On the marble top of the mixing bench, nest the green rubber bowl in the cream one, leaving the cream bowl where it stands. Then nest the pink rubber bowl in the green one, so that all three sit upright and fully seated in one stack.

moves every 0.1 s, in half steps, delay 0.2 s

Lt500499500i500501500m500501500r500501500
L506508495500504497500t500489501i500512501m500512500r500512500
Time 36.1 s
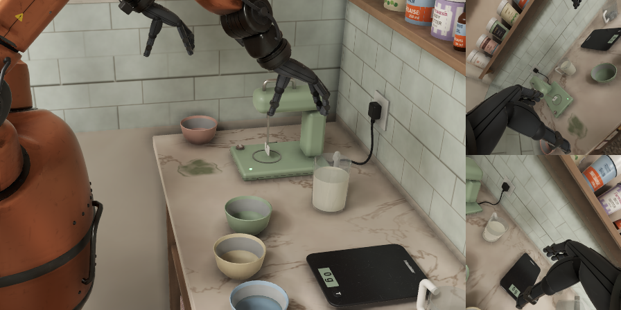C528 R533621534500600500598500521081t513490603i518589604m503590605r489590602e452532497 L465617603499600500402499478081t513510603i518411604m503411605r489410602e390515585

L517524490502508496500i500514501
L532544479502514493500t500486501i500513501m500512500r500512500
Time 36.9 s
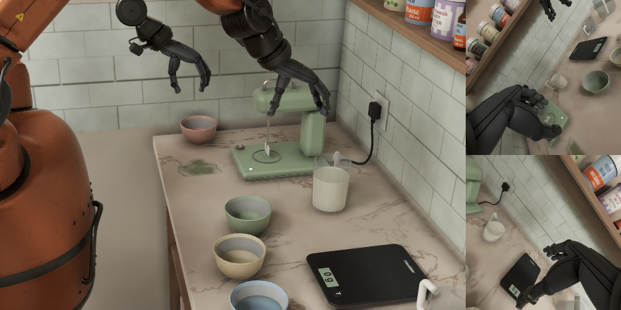C528 R533621534500600500598500521081t513490603i518589604m503590605r489590602e452532497 L480640591513599500401513506036t513485605i518437606m503437605r489436602e414530598

L537584440495532484500m500501500
L536584441495532484500t500494498i500506498m500504499
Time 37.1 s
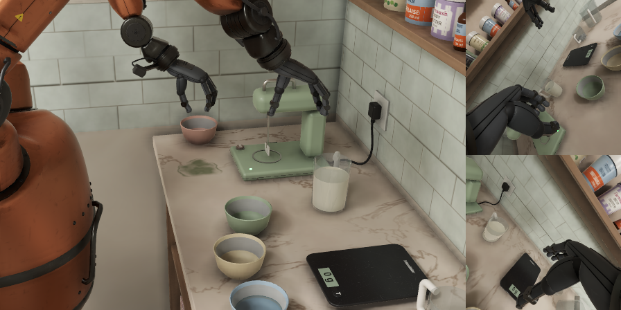C528 R533621534500600500598500521081t513490603i518589604m503590605r489590602e452532497 L485649584519598497403519518029t513481605i518441606m503439605r489439602e422539602

L536584441495532484500t500499500i500501500m500501500
L534580442495532486500t500499500i500499500m500501500
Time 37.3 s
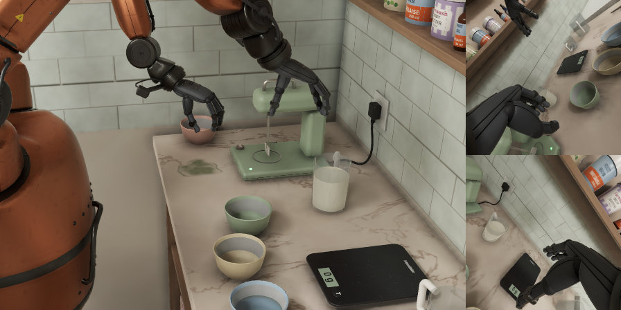C528 R533621534500600500598500521081t513490603i518589604m503590605r489590602e452532497 L489658578524597492408525529026t513481604i518443605m503441605r490441602e429550605

L532576446493530488500
L527562455494524489500
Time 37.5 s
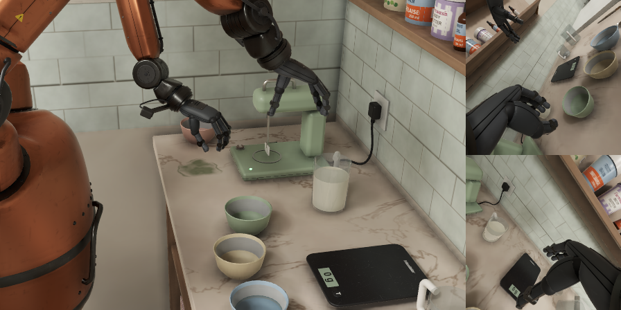C528 R533621534500600500598500521081t513490603i518589604m503590605r489590602e452532497 L493667571528595487414531540024t513479604i518443605m503442605r490441602e435562608

L516544468497516492500
L508524481496510495500
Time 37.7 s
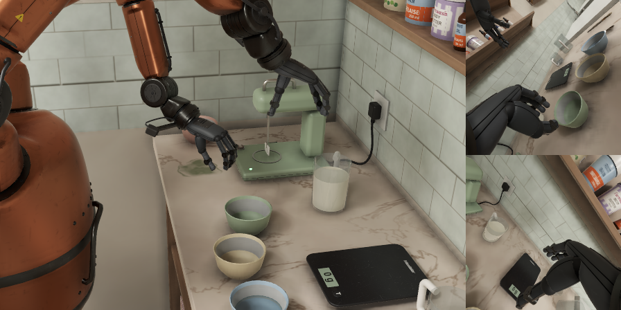C528 R533621534500600500598500521081t513490603i518589604m503590605r489590602e452532497 L497675566530594482419535547025t513480604i518442605m503442605r490441602e438572608

hold
L500500500
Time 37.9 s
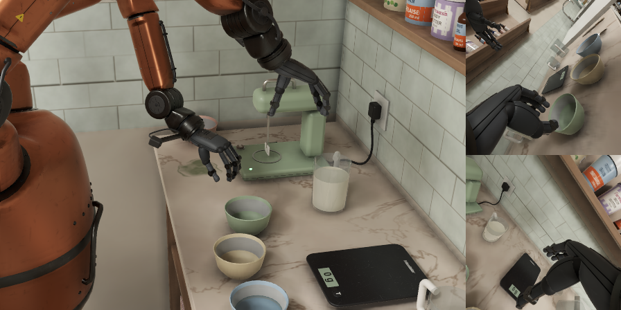C528 R533621534500600500598500521081t513490603i518589604m503590605r489590602e452532497 L498678564531593480422537550025t513480604i518442605m503442605r490441602e439576608

hold
L500500500
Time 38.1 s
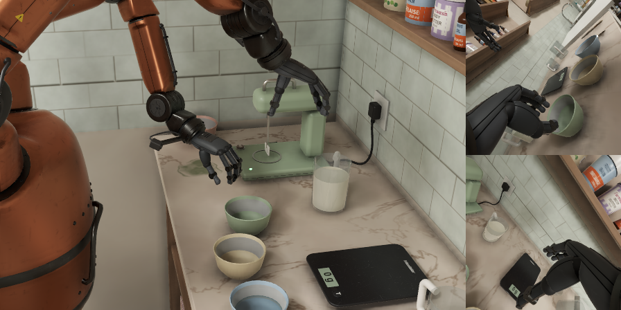C528 R533621534500600500598500521081t513490603i518589604m503590605r489590602e452532497 L498678564531593480422537550025t513480604i518442605m503442605r490441602e439576608

L498510497
L494528492
L494544489501500502500
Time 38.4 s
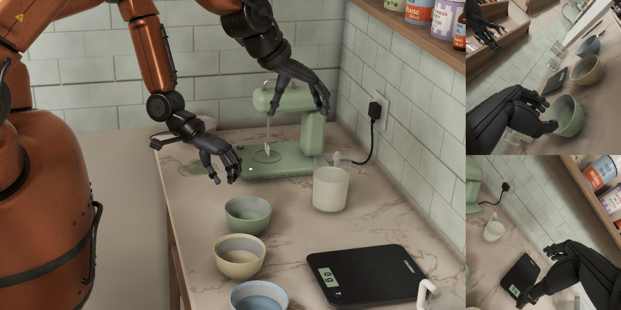C528 R533621534500600500598500521081t513490603i518589604m503590605r489590602e452532497 L498679563531593480422537550025t513480604i518442605m503442605r490441602e439577608

L498552487t500499500i500501500m500501500r500502500
L502550489t500495500i500505500m500505500r500505500
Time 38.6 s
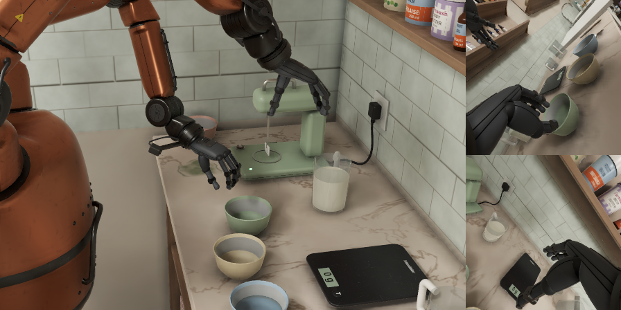C528 R533621534500600500598500521081t513490603i518589604m503590605r489590602e452532497 L497684562531593480422537550025t513480604i518442605m503442605r490441602e441581608

L504542495r500505500
L502526499t500495500i500505500m500505500r500505500
